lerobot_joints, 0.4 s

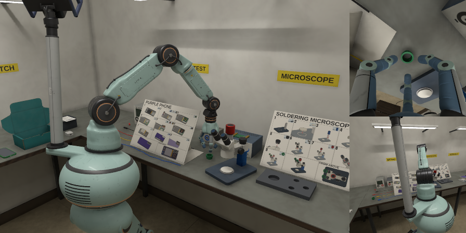R joints 46 44 93 9 38 52, 354 -397 67, 0 -1 -100, -25 -97 1, 52, tips 0 -34 147, 29 17 146, -29 17 147. Torso joints 271. Base. Camera -991 -649 686, 90 30 -31, 32 -95 -1
{"j1.pos": 45.9, "j2.pos": 43.8, "j3.pos": 93.1, "j4.pos": 9.0, "j5.pos": 37.7, "j6.pos": 51.9, "grip.pos": 36, "thumb_x.pos": 0.0, "thumb_y.pos": -33.6, "thumb_z.pos": 146.9, "index_x.pos": 29.1, "index_y.pos": 17.0, "index_z.pos": 146.4, "middle_x.pos": -29.4, "middle_y.pos": 17.1, "middle_z.pos": 146.8, "t1.pos": 270.5, "forward.pos": 0.0, "left.pos": 0.0, "turn_left.pos": 0.0}

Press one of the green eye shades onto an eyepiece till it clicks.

{"j1.pos": 45.7, "j2.pos": 46.5, "j3.pos": 92.4, "j4.pos": 9.9, "j5.pos": 36.1, "j6.pos": 51.2, "grip.pos": 36, "thumb_x.pos": 0.0, "thumb_y.pos": -33.7, "thumb_z.pos": 146.9, "index_x.pos": 29.1, "index_y.pos": 17.1, "index_z.pos": 146.3, "middle_x.pos": -29.4, "middle_y.pos": 17.2, "middle_z.pos": 146.8, "t1.pos": 270.5, "forward.pos": -0.2, "left.pos": -0.2, "turn_left.pos": 0.0}
